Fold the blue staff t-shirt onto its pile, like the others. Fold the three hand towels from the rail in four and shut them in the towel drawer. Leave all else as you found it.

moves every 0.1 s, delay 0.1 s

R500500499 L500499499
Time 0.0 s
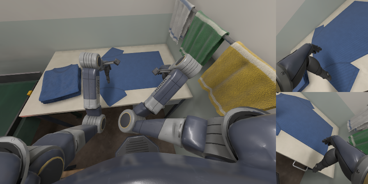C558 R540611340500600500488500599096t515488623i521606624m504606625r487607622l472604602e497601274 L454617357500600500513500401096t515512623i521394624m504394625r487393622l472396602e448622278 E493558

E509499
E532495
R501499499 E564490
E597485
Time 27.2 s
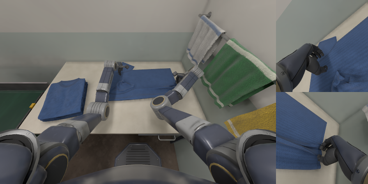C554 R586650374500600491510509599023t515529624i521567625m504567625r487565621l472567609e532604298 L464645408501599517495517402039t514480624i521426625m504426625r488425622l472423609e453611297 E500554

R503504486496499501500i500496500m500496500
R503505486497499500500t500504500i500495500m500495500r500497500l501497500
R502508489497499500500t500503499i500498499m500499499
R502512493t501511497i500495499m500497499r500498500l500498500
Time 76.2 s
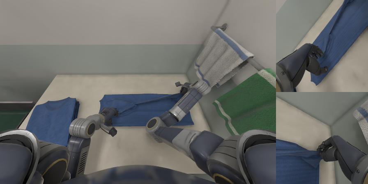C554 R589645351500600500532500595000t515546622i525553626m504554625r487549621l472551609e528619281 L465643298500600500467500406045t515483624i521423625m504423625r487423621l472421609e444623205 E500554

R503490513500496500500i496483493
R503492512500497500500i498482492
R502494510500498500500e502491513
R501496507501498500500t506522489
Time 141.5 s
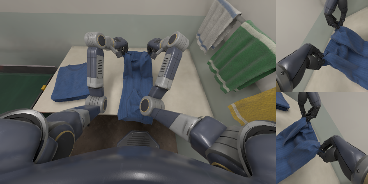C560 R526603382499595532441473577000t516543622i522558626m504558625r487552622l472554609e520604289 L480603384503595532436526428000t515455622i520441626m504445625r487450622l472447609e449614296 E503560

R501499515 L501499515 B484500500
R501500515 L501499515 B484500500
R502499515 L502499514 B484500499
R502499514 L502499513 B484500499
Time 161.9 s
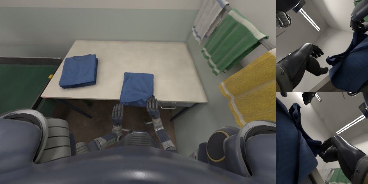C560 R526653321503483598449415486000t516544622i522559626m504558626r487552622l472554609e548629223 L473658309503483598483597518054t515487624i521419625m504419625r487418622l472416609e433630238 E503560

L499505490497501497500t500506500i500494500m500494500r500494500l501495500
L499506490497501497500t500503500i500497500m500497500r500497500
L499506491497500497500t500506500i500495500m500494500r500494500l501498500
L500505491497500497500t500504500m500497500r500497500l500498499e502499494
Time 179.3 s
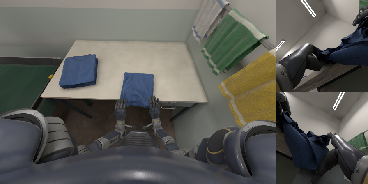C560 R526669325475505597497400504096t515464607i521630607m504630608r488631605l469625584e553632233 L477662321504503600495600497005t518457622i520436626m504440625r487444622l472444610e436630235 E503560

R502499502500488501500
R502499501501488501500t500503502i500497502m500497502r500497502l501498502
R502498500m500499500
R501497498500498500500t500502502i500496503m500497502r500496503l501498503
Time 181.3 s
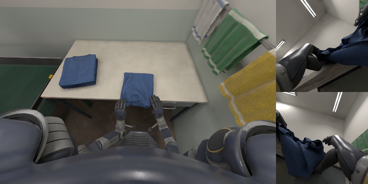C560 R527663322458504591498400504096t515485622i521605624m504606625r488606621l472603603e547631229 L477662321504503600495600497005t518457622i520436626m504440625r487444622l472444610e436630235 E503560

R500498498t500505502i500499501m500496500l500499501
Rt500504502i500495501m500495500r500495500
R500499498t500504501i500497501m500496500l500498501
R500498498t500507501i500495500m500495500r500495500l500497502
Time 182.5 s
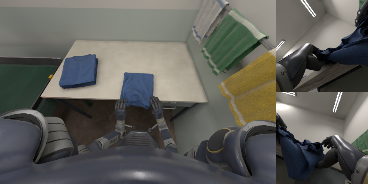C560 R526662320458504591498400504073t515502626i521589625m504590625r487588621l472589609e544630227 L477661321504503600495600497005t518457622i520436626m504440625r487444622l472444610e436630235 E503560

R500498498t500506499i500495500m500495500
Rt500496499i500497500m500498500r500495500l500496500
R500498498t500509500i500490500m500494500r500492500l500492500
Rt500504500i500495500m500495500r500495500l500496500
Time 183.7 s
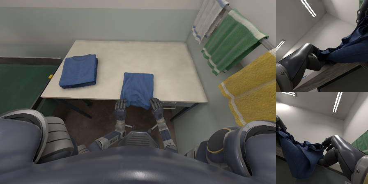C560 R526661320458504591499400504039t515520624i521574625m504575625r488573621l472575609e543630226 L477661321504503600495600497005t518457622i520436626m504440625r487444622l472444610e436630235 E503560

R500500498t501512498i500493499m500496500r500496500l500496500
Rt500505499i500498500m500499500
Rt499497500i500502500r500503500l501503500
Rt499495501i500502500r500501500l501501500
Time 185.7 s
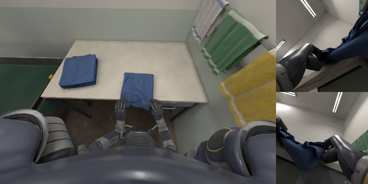C560 R526661319458504591499400504004t516543621i521562625m503562624r488559621l472561609e542629226 L477662321504503600495600497005t518457622i520436626m504440625r487444622l472444610e436630235 E503560

R500500499r500498500l500498500
Rt502518492i499484495m501493498
R500500499r500499500l500499500
Rt502519491m500493497r500499500l501499500
Rt502520491i500483494m500492497r500498500l501498500
hold
Rl500499500
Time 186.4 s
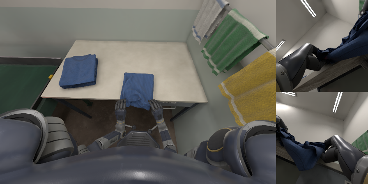C560 R526661318458504591499400504003t517543622i522562626m504561625r488556622l473557609e542629226 L477662321504503600495600497005t518457622i520436626m504440625r487444622l472444610e436630235 E503560

Rm500491497r500499500l500499500
hold
Rt502521490i498482493r500499500
Rr500499500
Rl500499500
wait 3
Le504500495
hold
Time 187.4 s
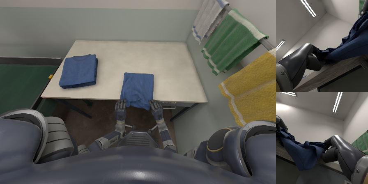C560 R526661318458504591499400504003t516543622i521562626m503560626r488555622l473556609e542629226 L477662321504503600495600497005t518457622i520436626m504440625r487444622l472444610e437630234 E503560

Le507500493
L500499499500500500500e509500492
Le509500493
Le508500494
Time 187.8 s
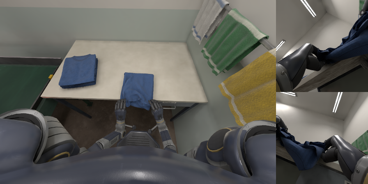C560 R526661318458504591499400504003t516543622i521562626m503560626r488555622l473556609e542629226 L477661321503503600495600497005t518457622i520436626m504440625r487444622l472444610e440630231 E503560

Le509500494
Le509500494
hold
Re506501498 Le505500498
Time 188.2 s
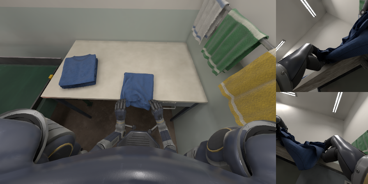C560 R526661318458504591499400504003t516543622i521562626m503560626r488555622l473556609e542629226 L477661321503503600495600497005t518457622i520436626m504440625r487444622l472444610e443630229 E503560

Re512501497
Re514501497
Re513501498 L501500499
Re512501498
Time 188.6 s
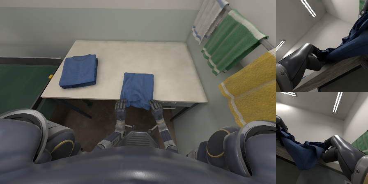C560 R526661318458504590499400504003t516543622i521562626m503560626r488555622l473556609e548630224 L477662321503504600494600497005t518457622i520436626m504440625r487444622l472444610e444630228 E503560

Re512501498
R500499499e511501499
Re511501500
Re511501500
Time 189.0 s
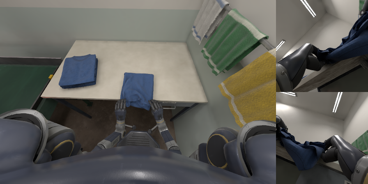C560 R526661318458504591499400504003t516543622i521562626m503560626r488555622l473556609e553630224 L477662321503504600495600497005t518457622i520436626m504440625r487444622l472444610e444630228 E503560

Re511501500
Re510501501
Re510501501
Re510501502
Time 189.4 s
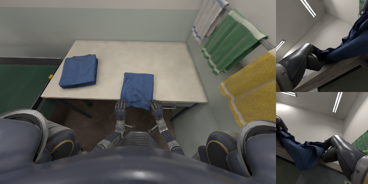C560 R526661318458504590499400504003t516543622i521562626m503560626r488555622l473556609e558630224 L477662321503504600495600497005t518457622i520436626m504440625r487444622l472444610e444630228 E503560

Re510500502
Re510500502
Re510501502
Re510501503
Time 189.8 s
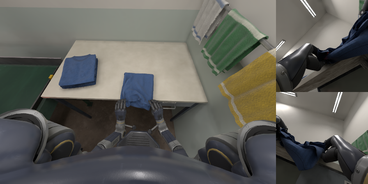C560 R526661318458504590498400504003t516543622i521562626m503560626r488555622l473556609e562630225 L477662321503504600495600497005t518457622i520436626m504440625r487444622l472444610e444630228 E503560

Re510500503
R499498500 L500498500
R499496501 L500496501
R500492502 L500492503499500501500
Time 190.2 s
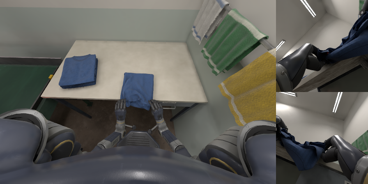C560 R525661319458504590498400504003t516543622i521562626m503560626r488555622l473556609e565630225 L477661321503504600495600497005t518457622i520436626m504440625r487444622l472444610e444630228 E503560

R500487504499500500500 L500487505498500501500
R500482507498501499500 L500482507498500502500
R500478509497501499500 L500478508498500502500
R500475509497501500500 L500475510497500502500
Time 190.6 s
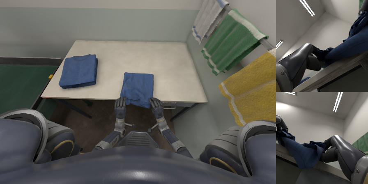C560 R526655321458506591497400506003t516543622i521562626m503560626r488555622l473556609e567628220 L477655324503507600492599494005t518457622i520436626m504440625r487444622l472444610e443628222 E503560

R501474509497502500500 L500474510497500503500
R501475510498502499500e508496491 L500475510497500503500
R500475510498501499500r500499500 L500475510497501502500e501495488
R500475510497501500500 L500475510498501502500e501496490
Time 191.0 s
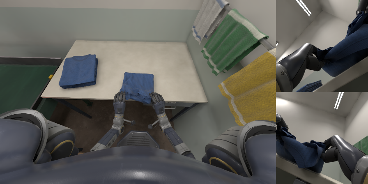C560 R526644326460511591497401510003t516543622i521562626m503560626r488555622l473556609e570626216 L478644329503512599488599488005t518457622i520436626m504440625r487444622l472444610e442625216 E503560

R501475510497502500500 L501475509498500502500
R500475510498501499500 L501475510497500502500
R500475510498501499500 L500475510497500503500
R500475510496501499500 L500475511496501503500r500501500
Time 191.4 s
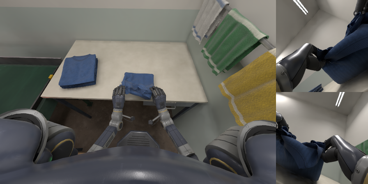C560 R526633331462515591496401515003t516543622i521562626m503560626r488554622l473556609e571625214 L478633334503517599485598484005t518457622i520436626m504440625r487444622l472444610e442624214 E503560

R500475511495502499500 L500475511495501503500
R500474511494502499500 L500474511494501503500
R500474511494501499500 L500474511494501503500
R500474511494501499500 L500474511494501503500
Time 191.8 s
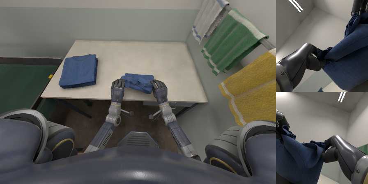C560 R526622336464524590495403523003t516543622i521562626m503560625r488554622l473556609e571625213 L478622339504525597480595476004t518458622i520437626m504440625r487445622l472444610e442623213 E503560

R501474512494501499500m501492496 L500474512494501503500m500508496
R501474512494501499500 L501474512494501502500
R500474512495502499500 L501474512494501502500m500508497
R500474511495502499500 L501474511494501503500
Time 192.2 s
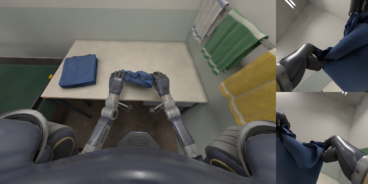C560 R526611342466533588494406533003t516543622i521562626m504559625r488554622l473556609e570627217 L478611345504535594476591467004t518458622i520437626m504441625r487445622l472444610e446625216 E503560

R500474510494501499500 L501474511494501503500
R501474510494501499500 L501474510494501503500
R501475510494502499500t502522489 L501475509494501503500
R501475509494502499500 L500475508494501503500
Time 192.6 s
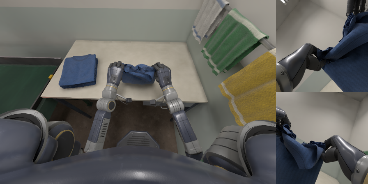C560 R526600347468541585493409541003t516543622i521562625m504559625r488554622l473556609e571629226 L479600350503544590471586459004t519458622i520437626m504441625r487445622l472444610e456629224 E503560

R500475508494501499500 L500475508494501503500i501519494
R500475507493501499500 L500476507493501502500
R500476506492501499500 L499477506491501500500i500519493r500501500
R499478505491500500500 L498477506491500500500t499477489i498519493m500508497l500501500
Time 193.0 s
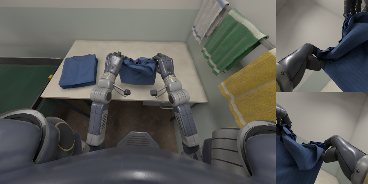C560 R527590351470551581493414551003t516542622i521561625m504559625r488554622l473556609e558632237 L479590353503553585467580450004t519459622i522438626m504441625r487445622l472444610e450633243 E503560

R499478505491500500500 L499477506491500500500
R500477505491500500500 L500477505491500500500i499519493e468487565
R501476505491500500500 L500477505491500501500e472480564
R501477505491500500500 L501478504491500501500t500476489r500501499e479475560
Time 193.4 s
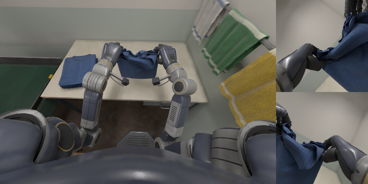C560 R527580353470561573493422562003t516542622i521561625m504559625r488554622l473556609e528626254 L478580356503565576467573440004t519459623i520438626m503442625r487446622l472445610e437628270 E503560

R501478504491500500500 L502477504490500500500e486471556
R501478503490500500500 L501477504490500500500r500501500e491468551
R501478503491500501500 L501478503491500501500i500520493m501508496l500501500e494467545
R501481503492500501500 L501481502492500501500t500475488
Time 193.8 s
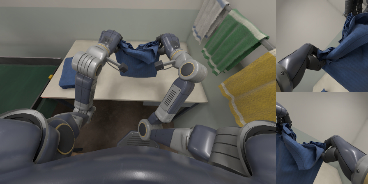C560 R527571355470571564493432573003t516542622i521561625m504559625r488554622l473556609e514612271 L479572358502575566467563430004t519459623i520438626m503442625r487447622l472445610e432614292 E503560

R501484501493500500500 L500484501494500500500
R501488500496500500500 L501488500496500500500m501508497
R501493499498500500500 L501492499497500500500
R501496499
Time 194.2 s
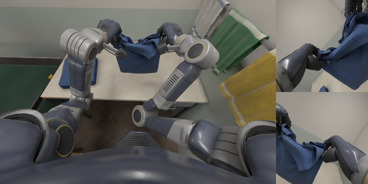C560 R527566356470576557493438578003t516542623i521561625m504559625r488554622l473556609e511604279 L479566358502581559467556424004t519460623i521439626m504443625r487447622l472446610e432606301 E503560

R500498499499500500500
hold
Lr500501500
hold
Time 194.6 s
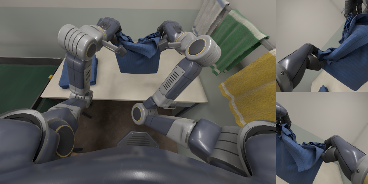C560 R527565356470577556493439579003t516542623i521561625m504559625r488554622l473556609e511604280 L479565358502581559467556424004t519460623i521439626m504443625r487447622l472446610e432606301 E503560

hold
hold
hold
hold
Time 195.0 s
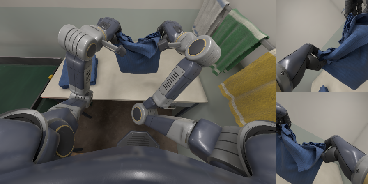C560 R527565356470577556493439579003t516542623i521561625m504559625r488554622l473556609e511604280 L479565359502581559467556424004t519460623i521439626m504443625r487448622l472446610e432606301 E503560

hold
hold
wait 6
E503498
E513488
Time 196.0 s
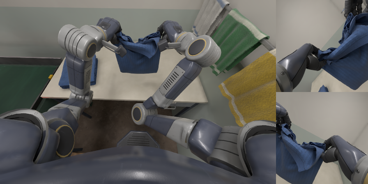C560 R527565356470577556493439579003t516542623i521561625m504559625r488554622l473556609e511604280 L479566359503581559466556424004t519460623i521439626m504443625r487448622l472446610e433606301 E503560

E523477
E524475
hold
hold
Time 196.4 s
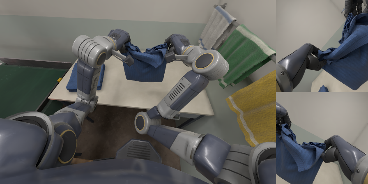C555 R538567352475577559500439579003t516542623i521561625m504559625r488554622l473556609e515605278 L490567359508581558460556427004t519460623i521439626m504443625r487448622l472446610e439608306 E508555

hold
hold
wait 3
B503500500
B512500501
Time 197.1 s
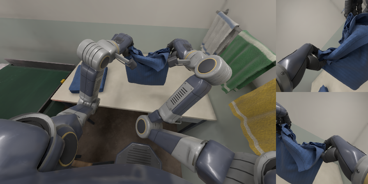C554 R539567351475577559501439579003t516542623i521561625m504559625r488554622l473556609e515605278 L491567359508581558459556428004t519460623i521439626m504443625r487448622l472446610e440608307 E509554

B524501502
B535501503
B543501503
B547501503
